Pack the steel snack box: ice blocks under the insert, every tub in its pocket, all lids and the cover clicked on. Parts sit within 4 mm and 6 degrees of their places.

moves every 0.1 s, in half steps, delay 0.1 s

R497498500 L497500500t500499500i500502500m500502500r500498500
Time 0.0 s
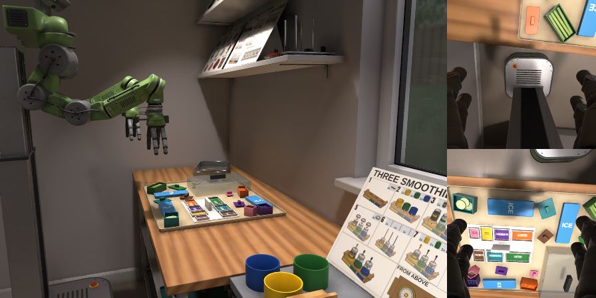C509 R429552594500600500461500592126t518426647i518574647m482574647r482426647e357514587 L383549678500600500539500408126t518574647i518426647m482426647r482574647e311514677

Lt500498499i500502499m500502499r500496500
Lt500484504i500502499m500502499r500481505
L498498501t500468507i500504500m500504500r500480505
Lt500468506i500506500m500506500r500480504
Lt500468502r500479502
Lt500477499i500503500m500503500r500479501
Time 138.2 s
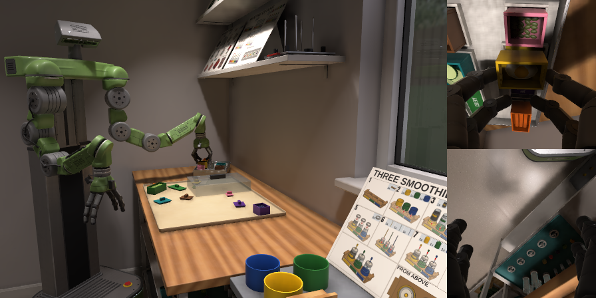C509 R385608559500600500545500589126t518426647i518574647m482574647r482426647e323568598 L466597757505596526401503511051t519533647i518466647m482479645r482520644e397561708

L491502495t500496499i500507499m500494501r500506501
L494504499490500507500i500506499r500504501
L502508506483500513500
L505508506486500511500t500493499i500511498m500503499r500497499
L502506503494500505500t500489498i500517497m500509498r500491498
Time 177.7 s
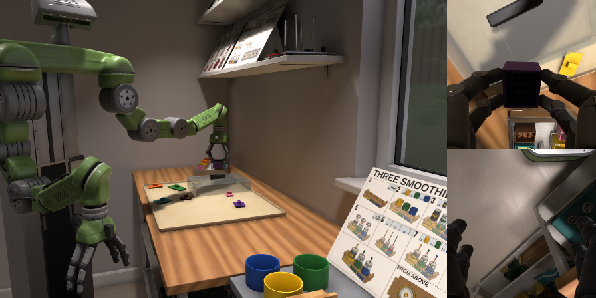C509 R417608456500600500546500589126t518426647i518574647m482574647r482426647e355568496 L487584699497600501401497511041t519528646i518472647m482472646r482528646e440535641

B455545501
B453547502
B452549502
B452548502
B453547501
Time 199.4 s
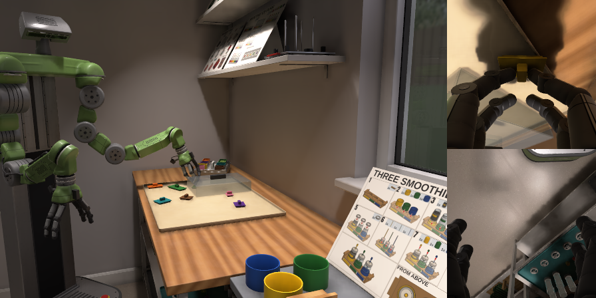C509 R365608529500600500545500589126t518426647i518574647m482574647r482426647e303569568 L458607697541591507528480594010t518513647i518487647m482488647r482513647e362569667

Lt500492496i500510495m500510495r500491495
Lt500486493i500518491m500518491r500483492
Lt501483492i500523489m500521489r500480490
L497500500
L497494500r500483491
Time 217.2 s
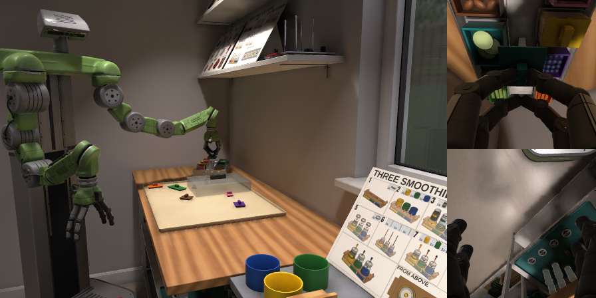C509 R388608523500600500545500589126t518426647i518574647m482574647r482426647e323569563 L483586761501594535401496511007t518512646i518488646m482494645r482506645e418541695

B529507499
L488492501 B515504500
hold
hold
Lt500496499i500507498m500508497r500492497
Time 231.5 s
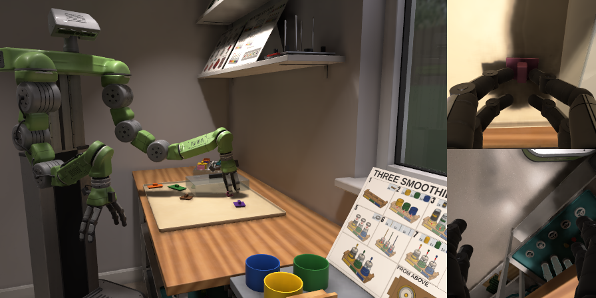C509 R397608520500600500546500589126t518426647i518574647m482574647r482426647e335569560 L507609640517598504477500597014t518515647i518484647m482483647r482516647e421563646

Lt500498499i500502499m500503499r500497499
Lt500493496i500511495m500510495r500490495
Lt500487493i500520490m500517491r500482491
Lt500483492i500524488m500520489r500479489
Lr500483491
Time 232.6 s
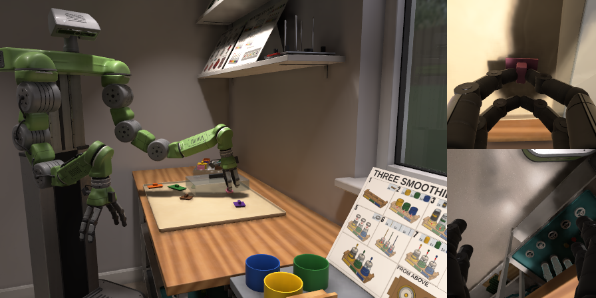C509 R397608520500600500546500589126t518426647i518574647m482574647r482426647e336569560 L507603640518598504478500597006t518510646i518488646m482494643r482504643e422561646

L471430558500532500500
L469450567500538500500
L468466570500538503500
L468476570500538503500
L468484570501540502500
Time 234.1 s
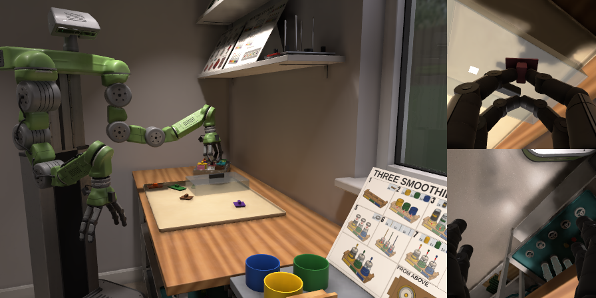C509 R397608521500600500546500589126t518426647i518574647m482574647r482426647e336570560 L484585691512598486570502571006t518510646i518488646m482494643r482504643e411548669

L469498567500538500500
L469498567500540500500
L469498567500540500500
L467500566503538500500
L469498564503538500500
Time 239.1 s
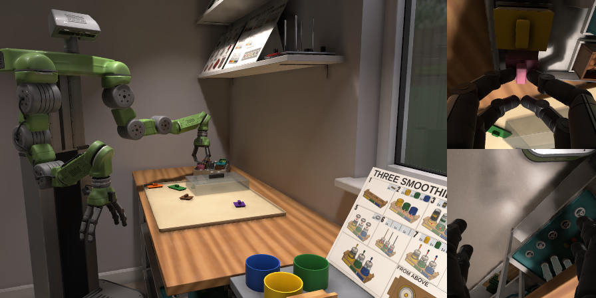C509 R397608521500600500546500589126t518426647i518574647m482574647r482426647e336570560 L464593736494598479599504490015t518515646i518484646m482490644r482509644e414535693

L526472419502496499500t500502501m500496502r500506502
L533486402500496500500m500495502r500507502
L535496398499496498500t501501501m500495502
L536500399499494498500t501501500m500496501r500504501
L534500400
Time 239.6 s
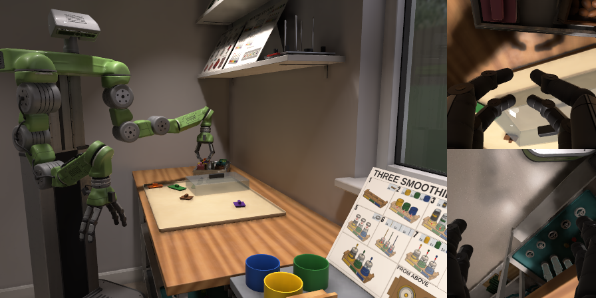C509 R397608520500600500546500589126t518426647i518574647m482574647r482426647e336570560 L472588714496598480600503494019t518518647i518482646m482484646r482516646e413538679

L534500400497496500500
L533500399499494498500
L533500399500494500500
L533500399500494500500
L534500400499494498500
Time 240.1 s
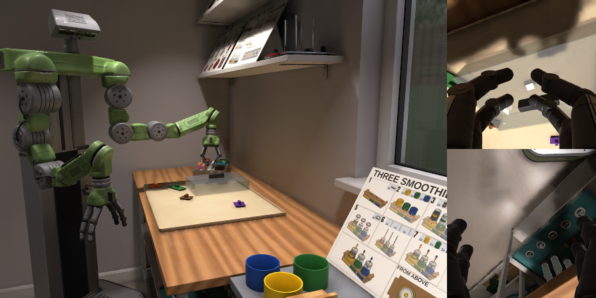C509 R397608521500600500546500589126t518426647i518574647m482574647r482426647e336570560 L481589690497598481600503498020t519518646i518482646m482482646r482518646e414542670

L534500400499496498500
L534500400499496498500
L534500400500494497500e518508464
L534500400500494497500
L533502402499496498500
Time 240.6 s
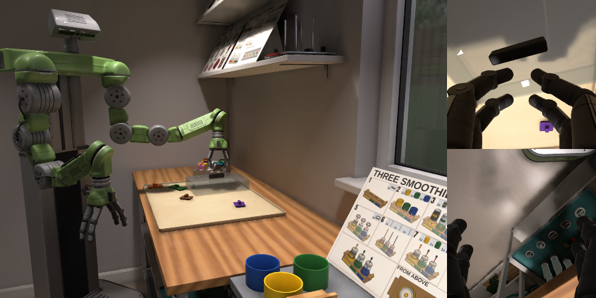C509 R397608521500600500546500589126t518426647i518574647m482574647r482426647e336570560 L492589660498598481600502504020t519518646i518482646m482482646r482518646e419546658

L534502400499496498500
L534500400500494497500
L534500400500494497500
L533500402500494497500
L534502403
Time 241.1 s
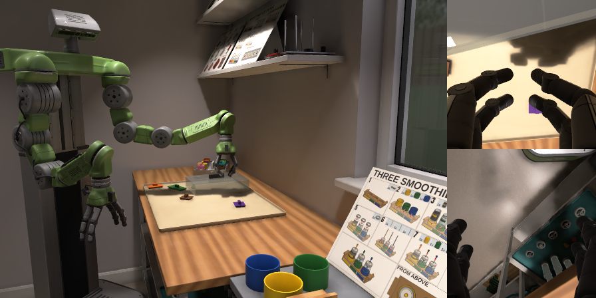C509 R397608520500600500546500589126t518426647i518574647m482574647r482426647e336570560 L501590636499598482600502508020t519518646i518482646m482482646r482518646e426547650

L535500402499496498500
L535500402500494497500
L534500403499494496500
L528500418499496496500
L521500439499496498500
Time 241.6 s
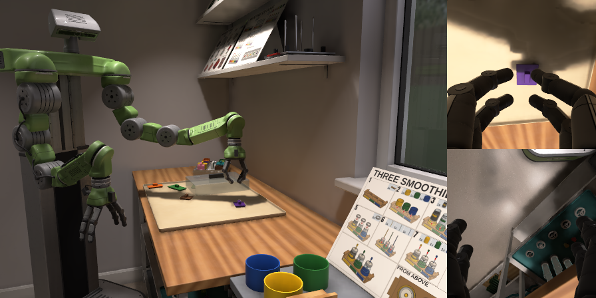C509 R397608520500600500546500589126t518426647i518574647m482574647r482426647e336570560 L511591607501598483599501513020t519518646i518482646m482482646r482518646e437543635

L510498467
L504498492
hold
hold
L497498502500500497500
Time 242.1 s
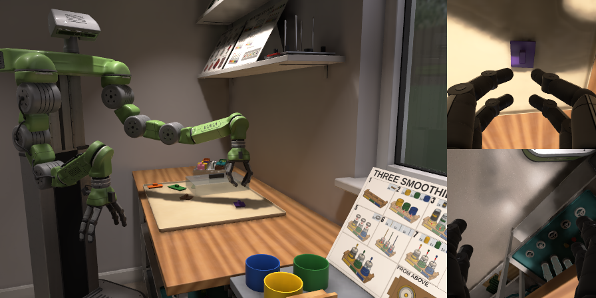C509 R397608520500600500546500589126t518426647i518574647m482574647r482426647e336570560 L513591601501598482599501514020t519518646i518482646m482482646r482518646e439541633

hold
L499510498
L499530496
L500550493
L501560492
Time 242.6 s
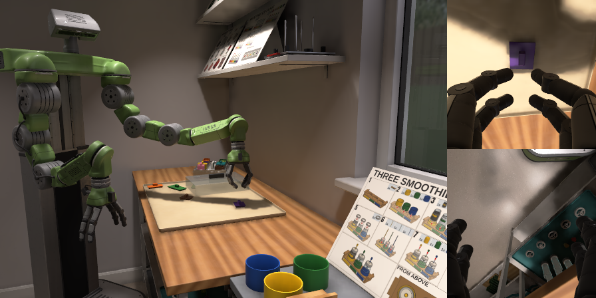C509 R397608520500600500546500589126t518426647i518574647m482574647r482426647e336570560 L513594600502598483599500514020t519518646i518482646m482482646r482518646e438543633

L500558493
L498546494
L498530494499500498500
L498520497
L497510500
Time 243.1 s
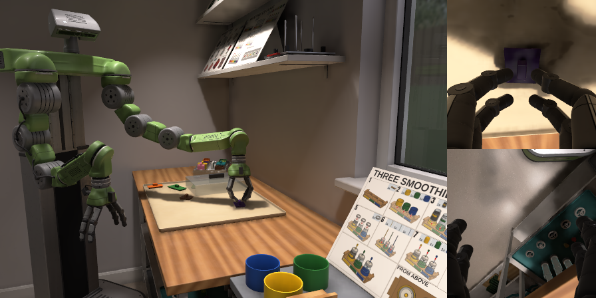C509 R397608520500600500546500589126t518426647i518574647m482574647r482426647e336570560 L514608598502598482599500514020t519518646i518482646m482482646r482518646e439546632

hold
hold
hold
Lt500496500i500504500m500504500r500496500
hold
Lt500496500i500504500m500504500r500495500
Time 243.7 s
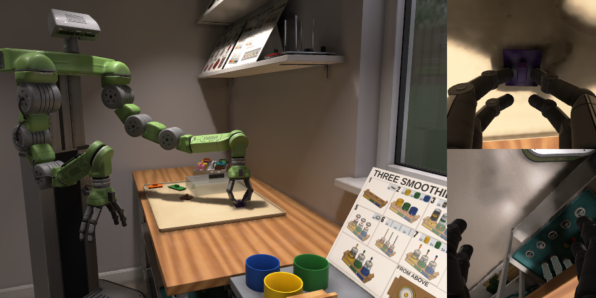C509 R397608520500600500546500589126t518426647i518574647m482574647r482426647e336570560 L514609598503598482599500514017t519516646i518484646m482484646r482516646e438546632

Lt500496500i500505500m500504500r500495500
Lt500496500m500504500r500495500
Lt499500500i500501500m500501500r500499500
Lt500494497i500509496m500508496r500492496
Lt500488494i500518491m500516492r500484492
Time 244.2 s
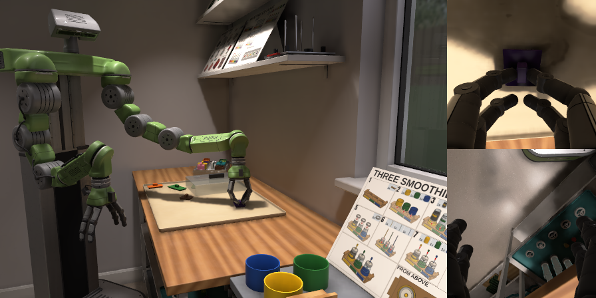C509 R397608520500600500546500589126t518426647i518574647m482574647r482426647e336570560 L514609598503598482599500514010t518513647i518487647m482488646r482511646e438546632

Lt500484492i500523488m500521489r500479489
hold
Lt500485493i500522489
hold
L498482504500498500500
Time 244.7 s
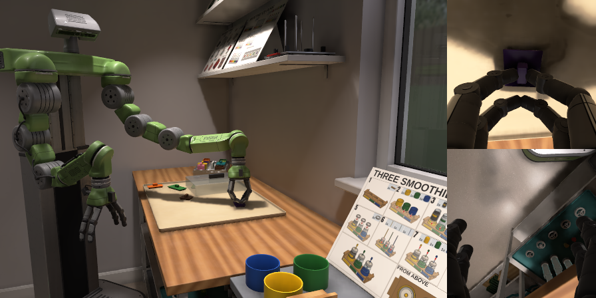C509 R397608520500600500546500589126t518426647i518574647m482574647r482426647e336570560 L514609598502598482599500514006t518511645i518489645m482494643r482505643e438546632

L496456511500496500500
L490440530500486500500
L481440557500472500500
L476452577500464500500
L475466582500462500500
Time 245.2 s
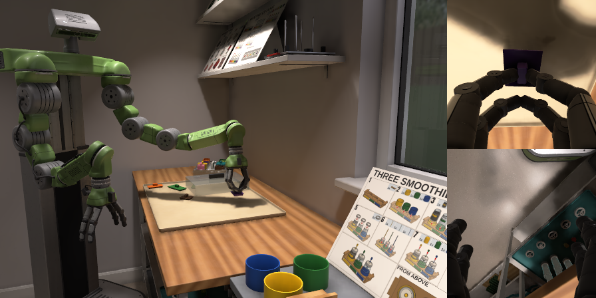C509 R397608520500600500546500589126t518426647i518574647m482574647r482426647e336570560 L511597609507598483595499532006t518511645i518489645m482494643r482505643e433549638

L477478581501460502500
L477484581501460502500
L477484581501460502500
L475484582501460502500
L475484582501460502500
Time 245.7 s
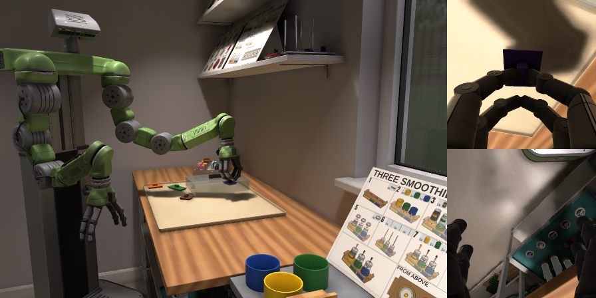C509 R397608520500600500546500589126t518426647i518574647m482574647r482426647e336570560 L506592628512598486580499561006t518511645i518489645m482494643r482505643e426554645

L475484582501462502500
L477484581501462502500
L477484581501460502500
L477484581501460502500
L477484581503460500500
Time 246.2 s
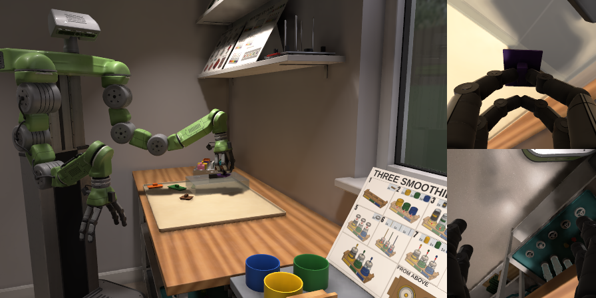C509 R397608520500600500546500589126t518426647i518574647m482574647r482426647e336570560 L500588650516598491553499585006t518511645i518489645m482494643r482505643e419557653

L477486581503460500500
L477492581501460502500
L477494581500460500500
L477498581500460500500
L477498581501462502500
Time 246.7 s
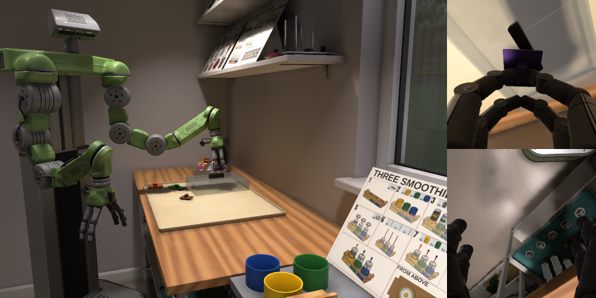C509 R397608520500600500546500589126t518426647i518574647m482574647r482426647e336570560 L494586672518598498519499598006t518511645i518489645m482494643r482505643e415558659

L475498580501462502500
L475498580503460500500
L475498580503460500500
L478496580503462500500
L478496580501462502500
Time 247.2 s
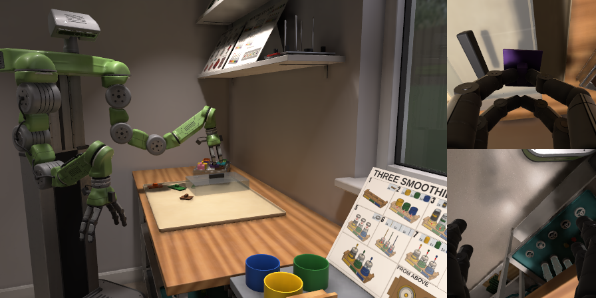C509 R397608520500600500546500589126t518426647i518574647m482574647r482426647e336570560 L488586694517598505482498598006t518511645i518489645m482494643r482505643e413558666

L475498580500460500500
L475498580502460499500
L475496580503462500500
L477496578503462500500
L477498578500460500500
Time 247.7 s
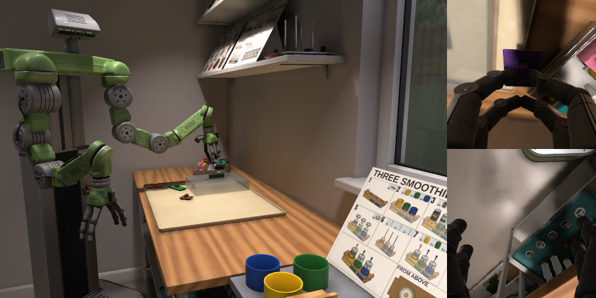C509 R397608521500600500546500589126t518426647i518574647m482574647r482426647e336570560 L482585716514598511449498586006t518511645i518489645m482494643r482505643e414558673

L477498578500460500500
L477496581503462500500
L475496580503462500500e507482535
L477496578500460500500
L477496578502460499500
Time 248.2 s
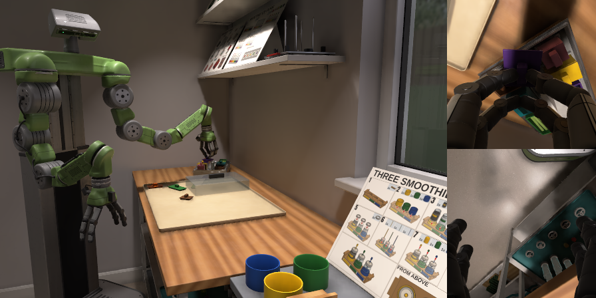C509 R397608521500600500546500589126t518426647i518574647m482574647r482426647e336570560 L476585737508599515421497561006t518511645i518489645m482494643r482505643e416555683

L475498580503462500500
L475496580503462500500
L477496578502462499500
L477498578502460499500i499522489
L478500573502464499500i499522489
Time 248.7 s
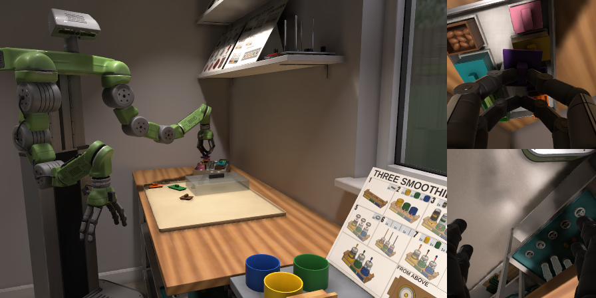C509 R397608521500600500546500589126t518426647i518574647m482574647r482426647e336570560 L471585759502599517404497529006t518511645i518489645m482494643r482505643e418549695

L481502560503470500500i499522489
L488502540502480499500i499522489
Li499522489
Li499522489
Li499522489
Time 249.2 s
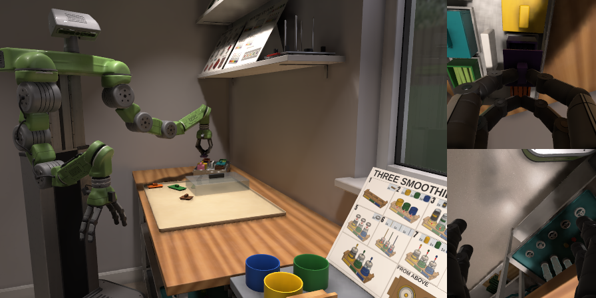C509 R397608521500600500546500589126t518426647i518574647m482574647r482426647e336570560 L467586771499598518401497510006t518511645i518489645m482494643r482505643e419544703

Li499522489
L497498500i498522489
Li498522489
L497504500494500495500i498522489
L496510498489500489500i498522489
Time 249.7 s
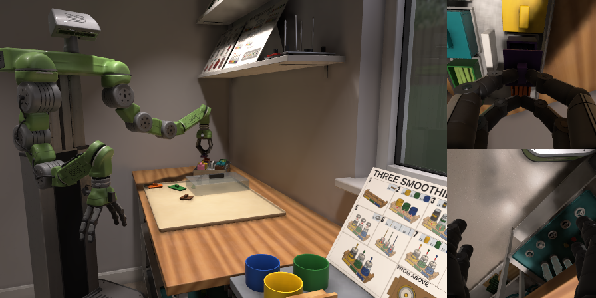C509 R397608521500600500546500589126t518426647i518574647m482574647r482426647e336570560 L468586770499598517401497510006t518511645i518489645m482494643r482505643e419544703

L496516501487498487500i498522489
L496520501490498490500i498522489
L497520502495500494500i498522489m500516492
L498518501i498522489
L499518498i498522489
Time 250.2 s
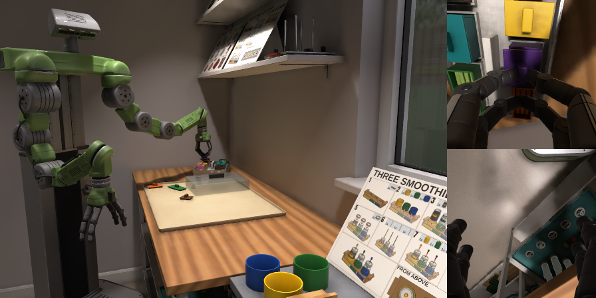C509 R397608521500600500546500589126t518426647i518574647m482574647r482426647e336570560 L468592771507599509401506510006t518511645i518489645m482494643r482505643e417545705

L497516500i498522489
L492508503i498522489
L490500507501500502500i498522489
L495500504509500508500i498522489
L500504497517500515500i498522489
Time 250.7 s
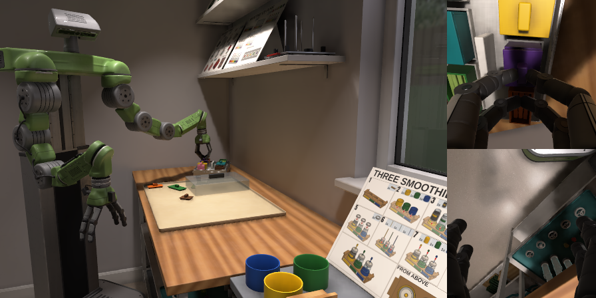C509 R397608521500600500546500589126t518426647i518574647m482574647r482426647e336570560 L467595772506599510401505510006t518511645i518489645m482494643r482505643e416546705

L502504493513500513500i498522489
L500504497508500507500i498522489
L497514500i498522489
L497522500i498522489
L497522500i498522490
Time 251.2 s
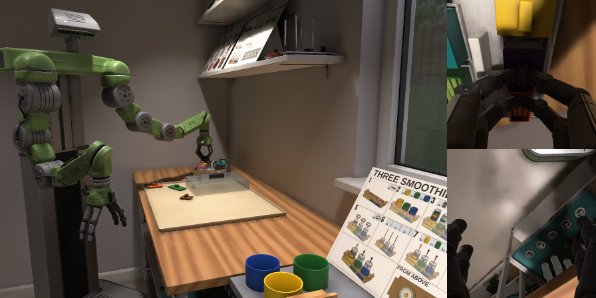C509 R397608520500600500546500589126t518426647i518574647m482574647r482426647e336570560 L467596771499598519401497510006t518511645i518489645m482494643r482505643e418547702

Li498521490
Li498521490
Li498521490
Li498521490
Lt500490496i499514494m500511495r500489495
L497512500t500498499i500504499m500503499r500497499
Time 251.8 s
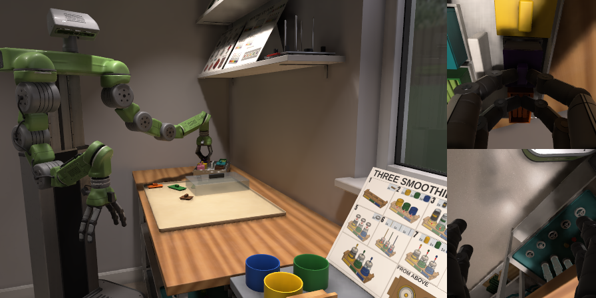C509 R397608520500600500546500589126t518426647i518574647m482574647r482426647e336570560 L467596771499598518401497510006t518511645i518489645m482494643r482505643e419547703

L497508500t500501500i500499500m500499500r500501500
L497504500t500501500i500499500m500499500r500501500
L497500500t500502500i500498500m500498499r500502499
L496498498t500503500i500498500m500498499r500502499
L495490496t500503500i500497500m500498500r500502500
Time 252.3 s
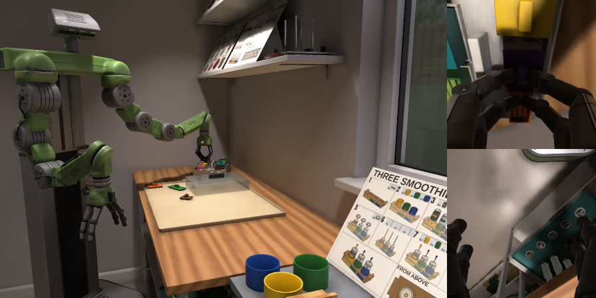C509 R397608521500600500546500589126t518426647i518574647m482574647r482426647e336570560 L467596772498598518401497510009t518513645i518488645m482492644r482507644e419547703

L491470495500504500500t500503500
L480454490500512500500t500501501m500498501r500502501
L460462478499524498500t500501501i500498501m500495502r500506502
L446478469499532498500t500501501i500498501m500493502r500507502
L438490465500538500500i500498501m500494502r500507502
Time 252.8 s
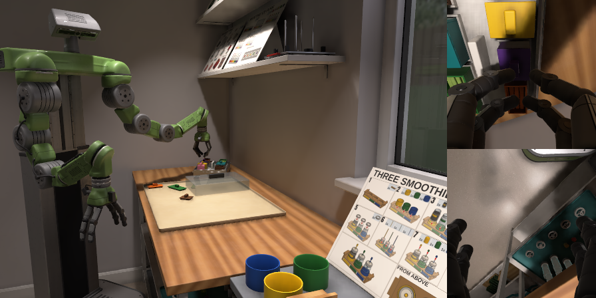C509 R397608521500600500546500589126t518426647i518574647m482574647r482426647e336570560 L463589769501598518402497519016t518516646i518485645m482489644r482510644e415549701

L438498465498538501500t500501501i500498501m500495501r500505501
L439502466497538500500m500497501
L440504465497538500500
L439506464498540501500
L438506465498540501500
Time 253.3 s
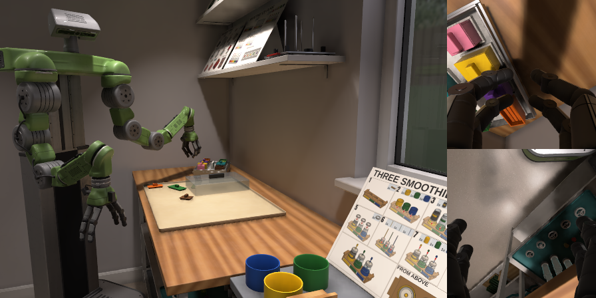C509 R397608521500600500546500589126t518426647i518574647m482574647r482426647e336570560 L448588760508598517414498551019t518518647i518482646m482482646r482518646e402558692

L439504466498538501500
L439504466497538500500
L440506465497538500500
L440506465497538500500
L439506466498540501500
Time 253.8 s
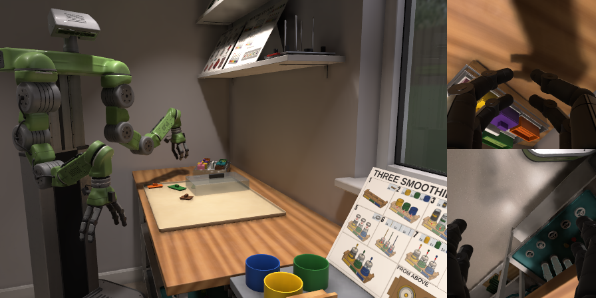C509 R397608521500600500546500589126t518426647i518574647m482574647r482426647e336570560 L432590750514598512438499578019t518518647i518482646m482482646r482518646e391562682

L442506467498538501500
L451504472498530501500
L463502478498522501500
L481502489498512501500
L495502496
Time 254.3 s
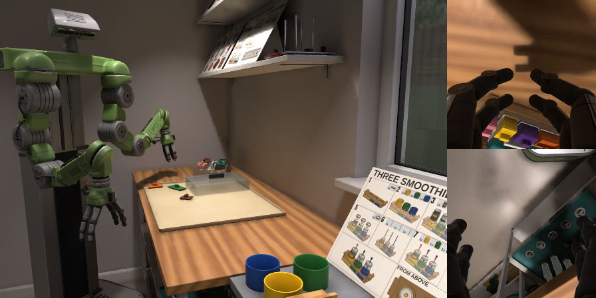C509 R397608520500600500546500589126t518426647i518574647m482574647r482426647e336570560 L419591743516598507463499593019t518518647i518482646m482482646r482518646e383562673

hold
hold
B500499500
B503492500
B507480501
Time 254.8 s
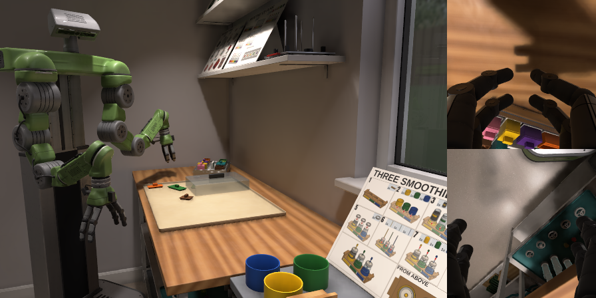C509 R397608521500600500546500589126t518426647i518574647m482574647r482426647e336570560 L418591742516598506465500594019t518518647i518482646m482482646r482518646e383562673

B511467501
B514457501
B516448501
B518442502
B520439502
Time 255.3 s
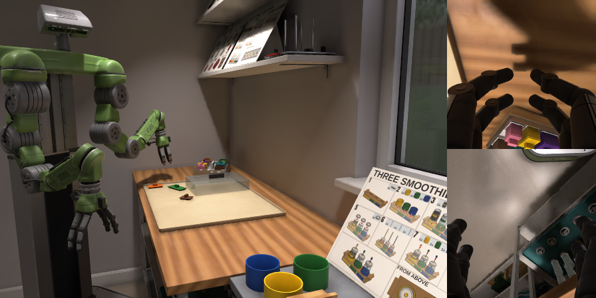C509 R394608498500600500545500589126t518426647i518574647m482574647r482426647e332570534 L414591720516598507464499593019t518518647i518482646m482482646r482518646e378562647

B520440501
B519442501
B517447501
B515454501
B512464501
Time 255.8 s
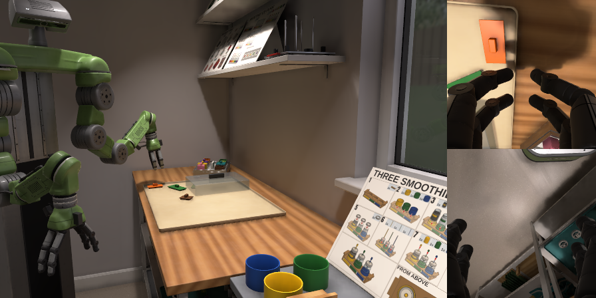C509 R389608466500600500545500589126t518426647i518574647m482574647r482426647e327570503 L409591688516598507464499593019t518518647i518482646m482482646r482518646e374562617

B508475501
B504488501
hold
hold
hold
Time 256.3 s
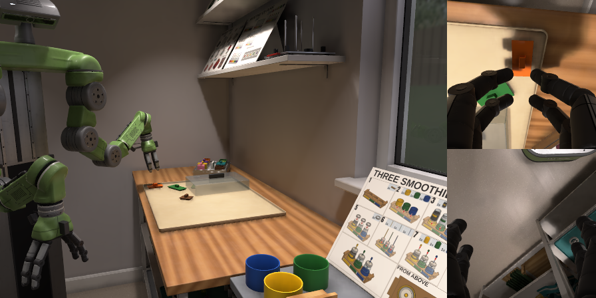C509 R388608457500600500545500590126t518426647i518574647m482574647r482426647e326570496 L407591679516598507464499593019t518518647i518482646m482482646r482518646e373562610

hold
hold
hold
hold
L498500501
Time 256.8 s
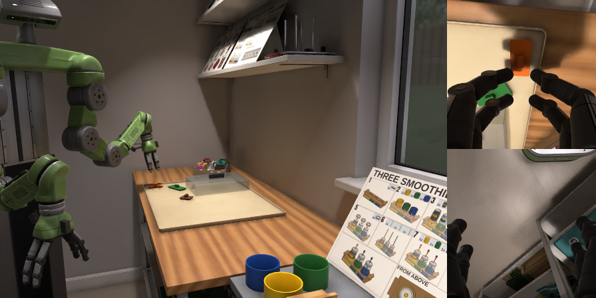C509 R388608458500600500545500590126t518426647i518574647m482574647r482426647e327570496 L407591680516598507464499593019t518518647i518482646m482482646r482518646e372562610

hold
hold
L506512501
L512532503
L516552505
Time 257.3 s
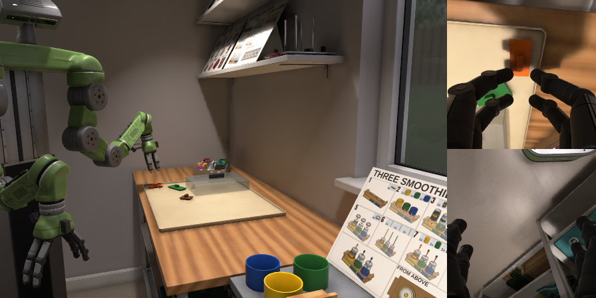C509 R388608458500600500545500590126t518426647i518574647m482574647r482426647e327570496 L407592680516598507464500593019t518518647i518482646m482482646r482518646e373562610

L516564505
L512558503
L507544502
L503530500
L502520499
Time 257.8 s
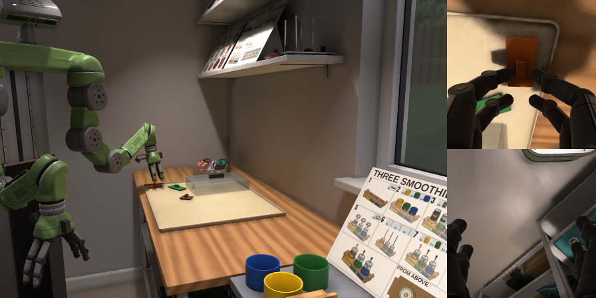C509 R388608458500600500545500590126t518426647i518574647m482574647r482426647e327570496 L411607681516599506464500593019t518518647i518482646m482482646r482518646e373569610

L500510500
hold
hold
hold
Lt500496500i500504500m500503500r500497500
Lt500495500i500505500m500505500r500496500
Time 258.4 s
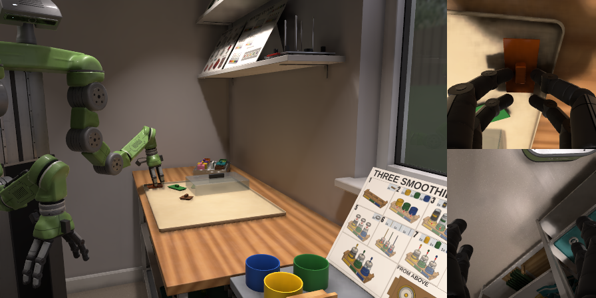C509 R388608458500600500545500590126t518426647i518574647m482574647r482426647e327570496 L412610682516598507464500593019t518518647i518482647m482482646r482518646e373570609

L499498498t500494500
Lt500495500i500505500m500505500r500496500
Li500505500m500505500r500496500
Lt500500499i500500499r500496500
Lt500494498i500507497m500505498r500495498
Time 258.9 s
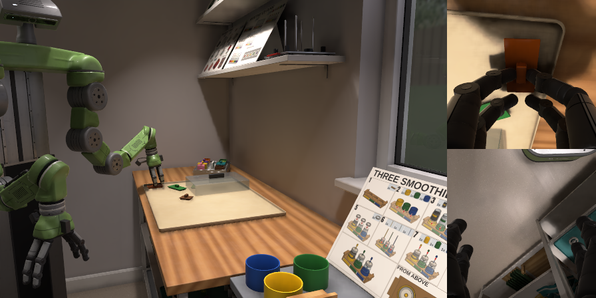C509 R388608458500600500545500590126t518426647i518574647m482574647r482426647e327570496 L412609681516598507464500593009t518512647i518487647m482490647r482512646e373570609

Lt500487495i500516493m500513494r500487494
Lt500482491i500524488m500520488r500480489
Li500525488m500517490
Lt500484492m500516492r500484492
Lt500484492i500526487m500516491
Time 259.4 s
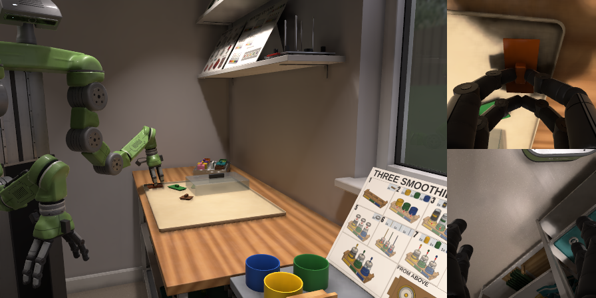C509 R388608458500600500545500590126t518426647i518574647m482574647r482426647e327570496 L412610681516598507464500593006t518509646i518487646m482495643r482506643e373570609

L499490498500502500500t500483492m500517491r500483491
L505466496500508500500
L515446496500514500500
L527448492500526500500
L535458490499534498500
